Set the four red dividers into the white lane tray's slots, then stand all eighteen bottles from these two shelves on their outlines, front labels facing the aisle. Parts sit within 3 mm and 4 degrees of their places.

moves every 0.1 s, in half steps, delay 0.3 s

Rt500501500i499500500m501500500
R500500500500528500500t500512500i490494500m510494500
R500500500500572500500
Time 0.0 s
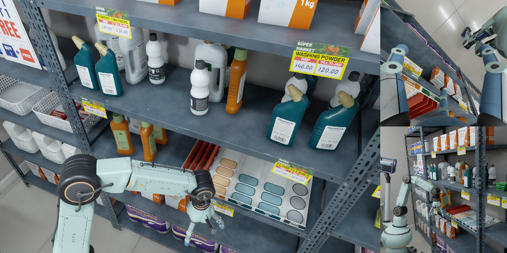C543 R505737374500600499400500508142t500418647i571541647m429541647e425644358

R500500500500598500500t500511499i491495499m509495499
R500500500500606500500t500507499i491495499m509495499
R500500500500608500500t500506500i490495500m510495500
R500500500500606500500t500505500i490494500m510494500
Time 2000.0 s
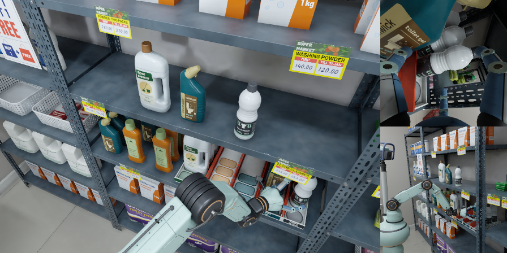C543 R597731409586513550547439436133t500425646i565537647m435537647e502652350

R461494486521482514500
R455492485520480516500
R453494485520478518500
R457496489520478518500
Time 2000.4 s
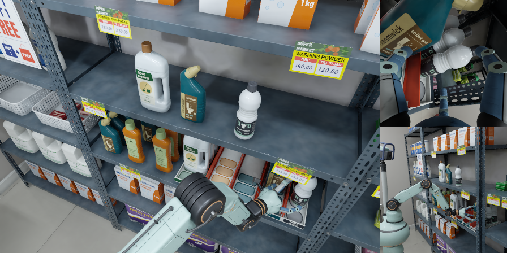C543 R593730407582514556554447434133t500425646i565537647m435537647e502649347

R458500493520478520500
R460500496520478520500
R464500494516480520500
R472502495510484515500
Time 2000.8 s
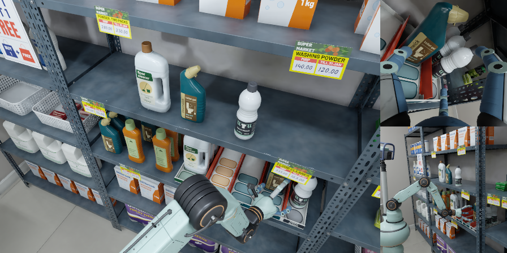C543 R582729405570514570569465437133t500425646i565537647m435537647e502644342

R482500498507490509500
hold
R498500500502498502500
hold
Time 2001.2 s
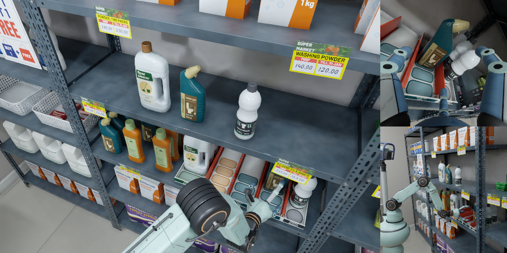C543 R574729404558515580582483445133t500425646i565537647m435537647e504643338

R500500500
hold
hold
hold
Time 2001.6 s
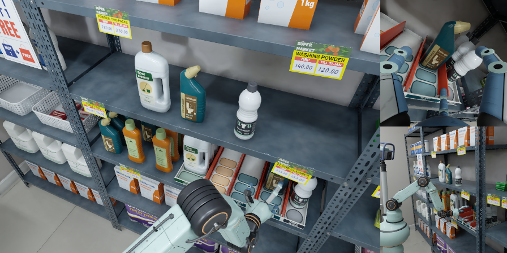C543 R573729404555514582583486446133t500425646i565537647m435538647e504643338

R512508499499502506500
R524516501499504512500
R536520502498504518500
R542522505496506520500
R540518506496504516500
R531510507499502512500
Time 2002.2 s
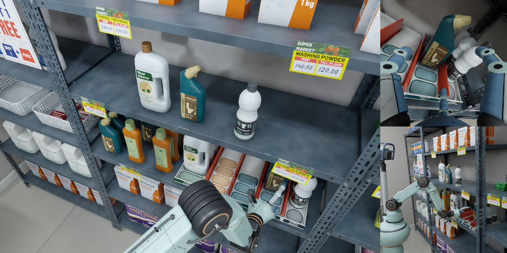C543 R576732404556518581583491445133t500425646i565537647m435537647e505643338

R517504506
R506500503500502502500
R500500500
hold
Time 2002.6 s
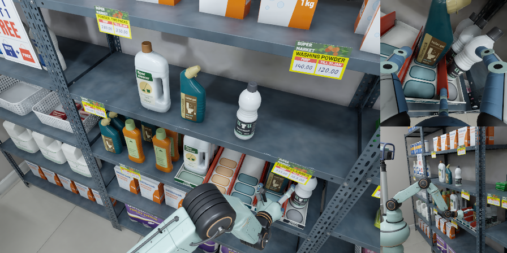C543 R584735405555526579582499443133t500425646i565537647m435537647e507646337

hold
hold
Rt500489498i488493502m500501500
Rt500485496i479488504m507497500
Rt500486495i480489503m514493502
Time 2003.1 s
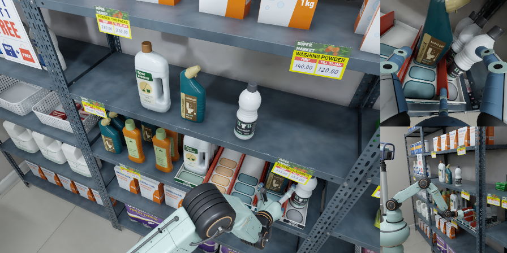C543 R584735405556526579582499442133t500425646i565537647m435537647e507646338

Rt500488494i485491500
Rt500491495i490494498
Rt500494497i493496498
Rt500497499i494497498
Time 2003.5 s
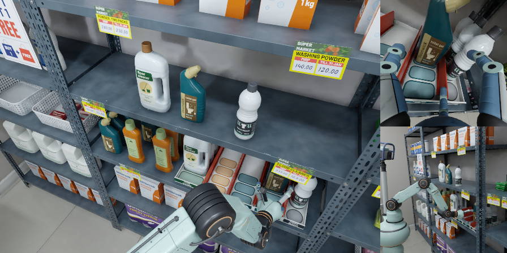C543 R584735405556526579582499442125t500412643i548528650m441534647e507646338

Rt500498499
Rt500498499
Rt500498499
hold
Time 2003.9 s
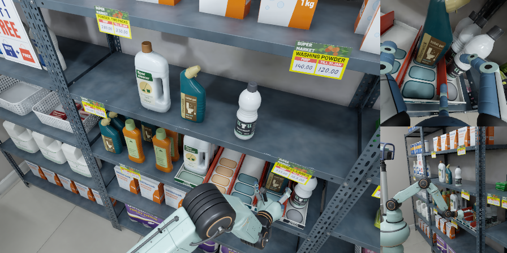C543 R584735405556526579582499442117t500403638i538522648m449530649e507646338

hold
Rm507496499
Rm513492499
Rm513493499
Rm510494499
Rm505497499
hold
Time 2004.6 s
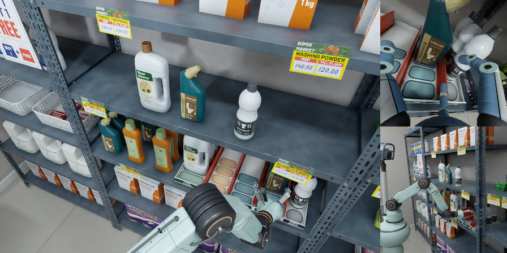C543 R584735405556526579582499442113t500401637i536521647m455526648e507646338

Rt500499500
hold
hold
Rt500499500
hold
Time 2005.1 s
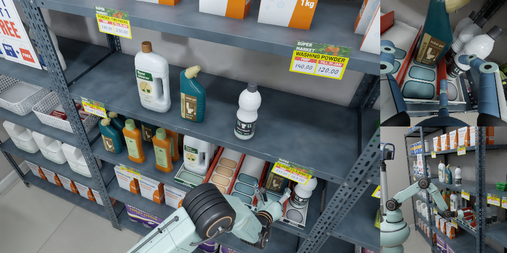C543 R584735405556526579582499442106t500400637i536521647m464521647e507646338

hold
R512500519500504500500t500501500
R524500537500508500500
R528500541500508500500
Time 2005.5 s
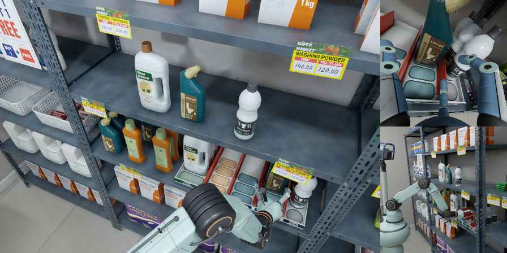C543 R584735405556526579582499442107t500398637i536521647m464521647e507646338

R526500537500506500500
R523500533
R521500530
R519502528t500499500
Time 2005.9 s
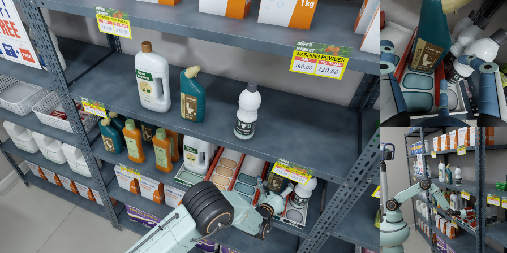C543 R590735412560526576579499438106t500400637i536521647m464521647e506649341

R519502528
R519500526
R519502526t500501500
R515502524
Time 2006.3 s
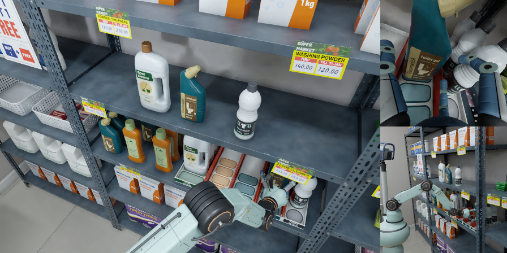C543 R594735419560526576578499438107t500399637i536521647m464521647e507653344

R512504517
R507502509
hold
R500502500
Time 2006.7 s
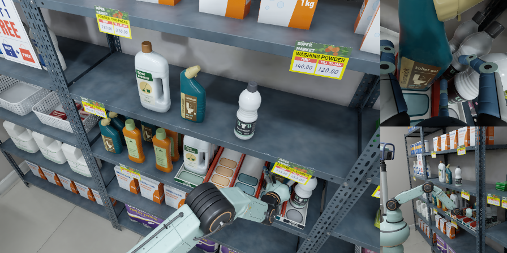C543 R598736424560526575578499438106t500399637i536521647m464521647e508658346

hold
Rt500499500
hold
Ri488493501m512493501
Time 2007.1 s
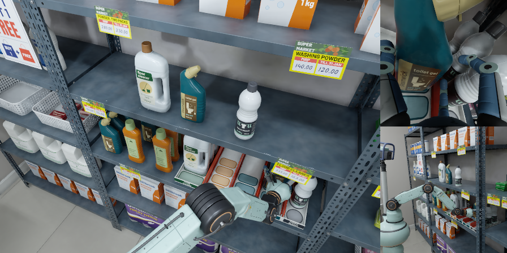C543 R599736425560526575578499438106t500399637i536521647m464521647e508659347

Rt500501500
Ri488493500m512493500
Ri490494499m511494499
Rm507496499
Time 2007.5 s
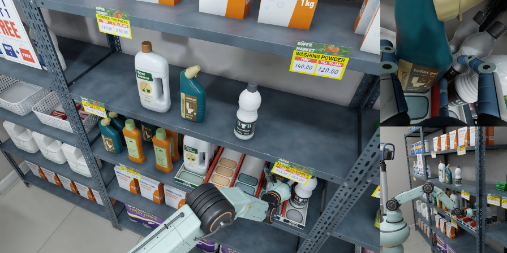C543 R599736425560526575578499438100t500398637i531518648m469518648e508659347

Rt500499500i495497499
Rt500499499m502498499
Rm503497499
Rm504497498
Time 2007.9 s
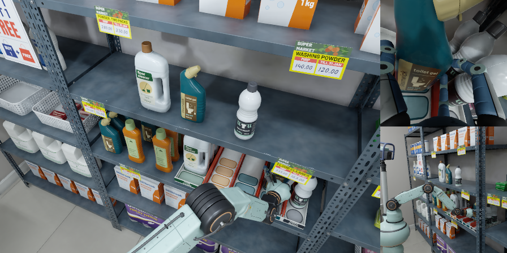C543 R599736425560526575578499438082t500399637i520512647m480512647e508659347

Rt500499500m505496498
hold
hold
Rt500519511m502497499
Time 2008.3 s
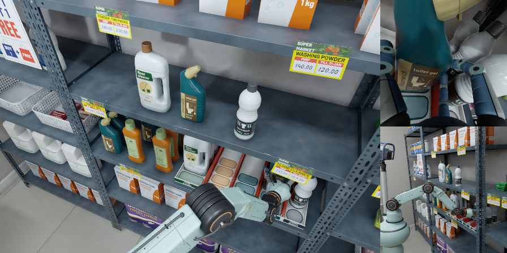C543 R599736425560526575578499438080t500398636i518511647m482511647e508659347

Rt500518509m501497499
Rt500518508m499497499
Rt500517506i500497500m498494499
Rt500523506i500494499m498491498
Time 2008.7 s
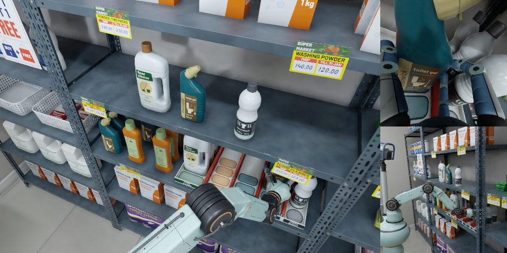C543 R599736425560526576578499438077t500403639i518511647m483511647e508659347

Rt500528507i501491499m498488498
Rt500535507i501487497m499484496
Rt500538506i501483496m501481495
hold
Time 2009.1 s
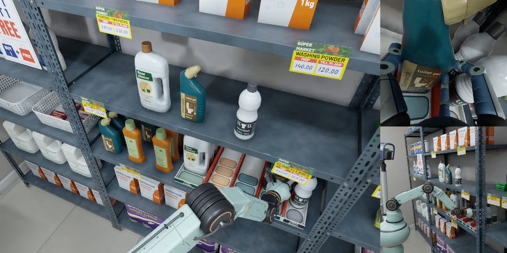C543 R599736425560526576578499438074t500413642i518515647m481515647e508659347

Rt500509504i500492498m501492499
Rt500510507i498485497m502486498
Rt500513508i497480495m502480497
Rt500510506i494479493m504479495
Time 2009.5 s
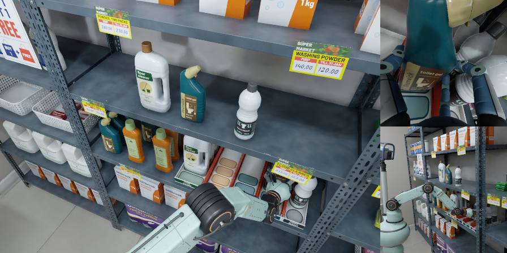C543 R599736425560526576578499438072t500419643i519517648m481517647e508659347

Rt500510505i492478491m505479494
Rt500512504i490477490m506479492
Rt500517505i489477490m505480492
Rt500515504i488479489m503481492
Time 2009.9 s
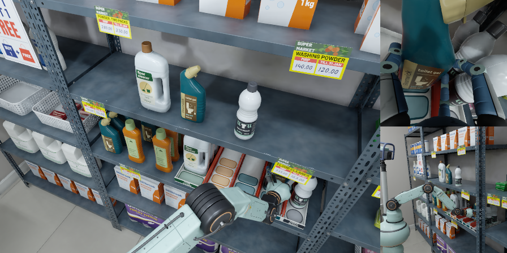C543 R599736425560526575578499438075t500409642i520513648m483513648e508659347

Rt500519505i488481490m503483493
hold
hold
hold
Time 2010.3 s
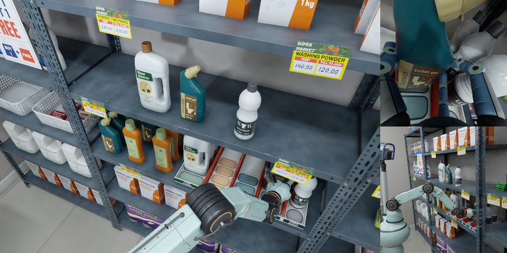C543 R599736425560526575578499438073t500405638i519508646m483508646e509659347

hold
hold
hold
hold
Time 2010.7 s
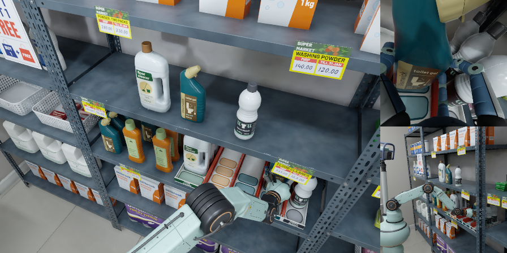C543 R599736425560526575578499438073t500406637i518507646m482507646e508659347

R502494500
R502488500
R500488500
hold
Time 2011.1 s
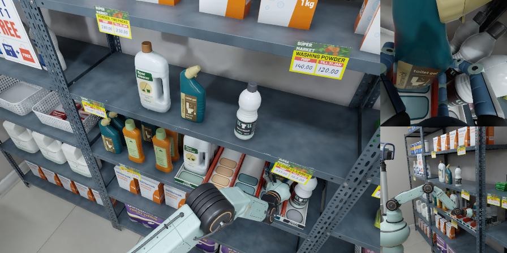C543 R599736425560526575578499438073t500406637i518507646m481507646e508659347

hold
hold
hold
hold
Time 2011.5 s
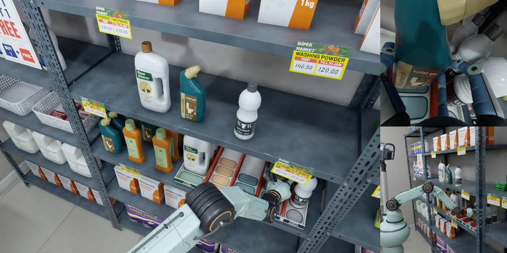C543 R599735425560526575578499438073t500406637i516508646m480507646e508658346

hold
R500496498
R500496498500502502500
R500496498498502502500
R498496500498502500500
R498496498496504500500
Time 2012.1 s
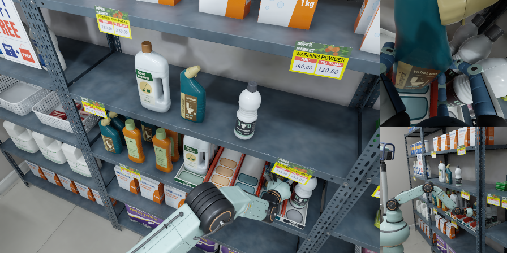C543 R599735425560526575578498438073t500406637i516508646m480507646e508658346

R498494496494506501500
R498494496496506502500
R498498496496506500500
hold
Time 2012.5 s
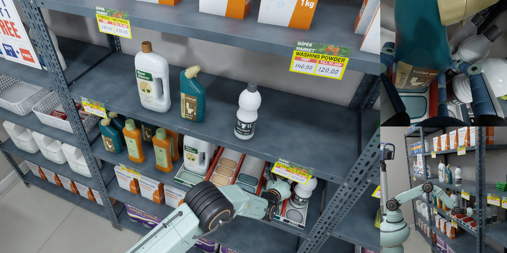C543 R599734425562528573577496436073t500406637i516508646m479507646e507657347

hold
hold
hold
hold
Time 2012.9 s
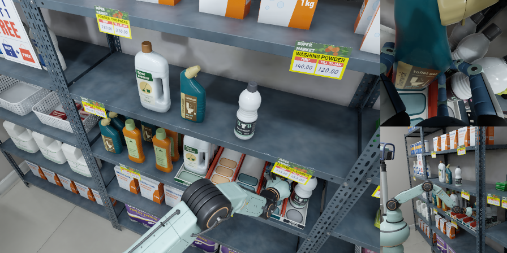C543 R599734424565530570574493433073t500406637i516508646m479507646e506655347

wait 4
R496496498
hold
hold
hold
R498500500
R498502500
R498502498
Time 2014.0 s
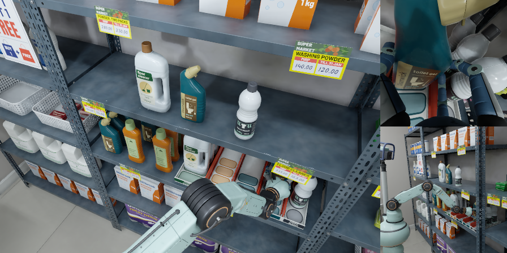C543 R599734424565530570574494433073t500406637i516508646m479507646e506655347

R498502498
hold
hold
hold
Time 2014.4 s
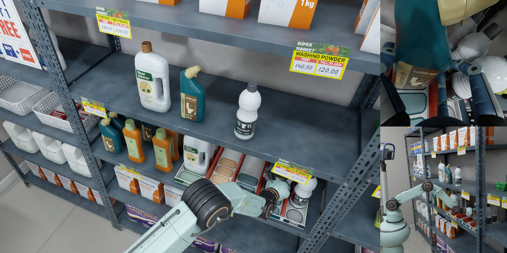C543 R599735424565530570574494433073t500406637i516508646m479507646e506655347

Rt500492497i510506499m488507500
Ri509506499m489507500
Rt500492497i508505498m490508500
R500504500498498500500t500492495i511506499m488509500
Rt500492494i514508501m486509500
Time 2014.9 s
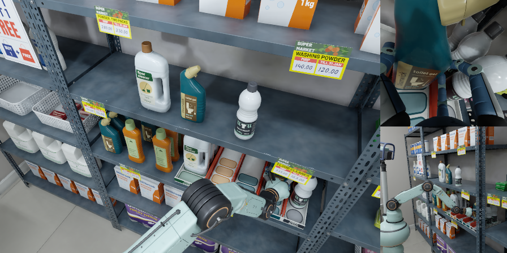C543 R599735424565530570574494433075t500405637i516508646m478507646e506656348

R500502500500500500500t500496498i517510502m488508500
Rt500502502m494506500
Rt500504504i506504501m498504500
Rt500505505i502502501
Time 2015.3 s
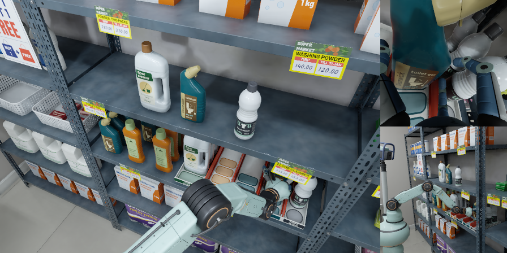C543 R599735424565530570575493434104t500393631i529516644m463517646e506656347

Rt500505504
Rt500504503
Rt500504503
R498500498t500503502
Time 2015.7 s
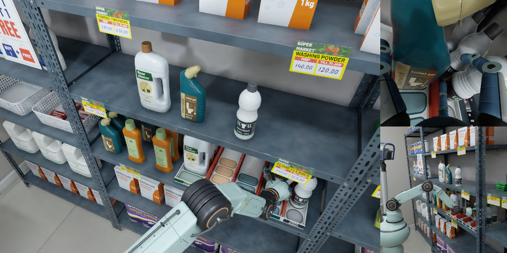C543 R599735424565530570575493434117t500395634i541523646m458523646e506656347

R489500489
R478500478t500504503
R469500470t500499500
R467500466t500499500m500501501
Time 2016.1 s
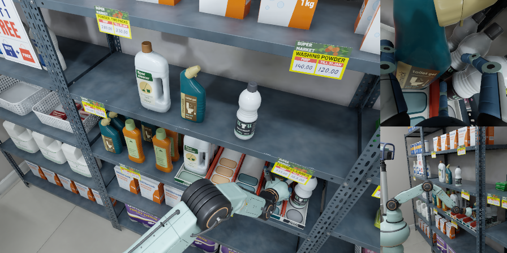C543 R598735424565530570575493434115t500399637i541523647m457524646e506655347

R475500473t500499499
R484500482t500501500
R491500491m501500500
Rt500501500
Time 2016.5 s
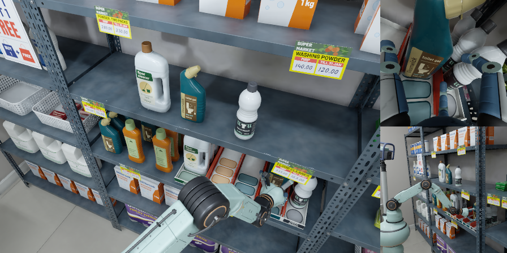C543 R592735417565530570575493434115t500400638i541523647m457524647e504650345

hold
hold
hold
Rt500499500
hold
